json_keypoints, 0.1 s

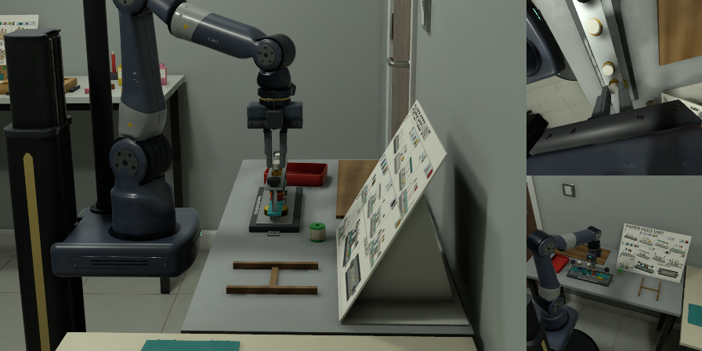R 370 -131 118, 0 0 -100, 100 0 0, 16. Base. Camera 464 -1880 570, -7 96 -27, 100 6 -2
{"arm": {"points": [370.2, -131.7, 238.3, 352.3, -131.4, 118.3, 388.3, -131.6, 118.3]}, "base": [0.0, 0.0, 0.000]}

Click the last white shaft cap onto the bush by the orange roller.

{"arm": {"points": [370.3, -132.6, 236.1, 360.3, -132.5, 116.1, 380.3, -132.6, 116.1]}, "base": [0.2, -0.2, 0.000]}
